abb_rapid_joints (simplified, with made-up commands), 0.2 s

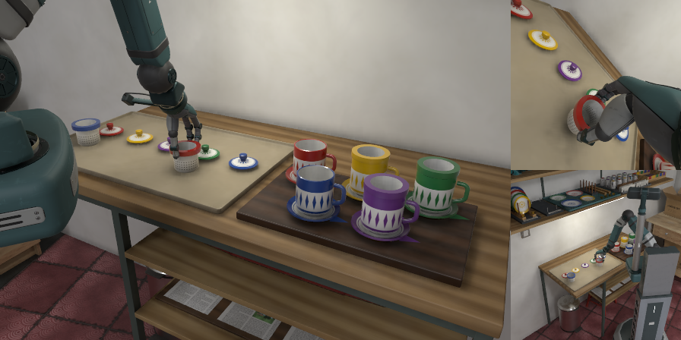R joints -46 42 120 -18 0, 408 383 65, 0 0 -100, 69 72 0, 71, tips 15 4 124, 21 90 126, 4 91 126. Torso joints 734. Base. Camera 162 -597 484, 37 82 -44, 91 -41 0
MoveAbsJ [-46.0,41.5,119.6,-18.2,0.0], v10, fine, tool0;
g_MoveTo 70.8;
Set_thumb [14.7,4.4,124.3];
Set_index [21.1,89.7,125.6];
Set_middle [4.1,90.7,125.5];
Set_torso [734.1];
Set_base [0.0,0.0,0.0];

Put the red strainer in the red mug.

MoveAbsJ [-46.1,40.4,120.0,-17.5,0.0], v30, fine, tool0;
g_MoveTo 56.0;
Set_thumb [15.3,20.7,124.4];
Set_index [20.7,80.0,126.0];
Set_middle [4.6,85.2,125.3];
